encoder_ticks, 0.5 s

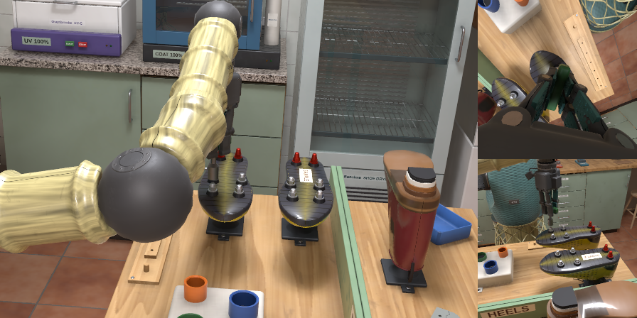R joints 104 14 101 98 -74 -102 -134, 623 154 252, 0 0 -100, -66 75 0, 15. Torso joints 474. Camera 686 -1071 763, -1 92 -40, 100 3 5
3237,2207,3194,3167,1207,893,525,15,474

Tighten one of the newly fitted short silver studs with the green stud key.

3258,2216,3140,3182,1218,947,492,0,475
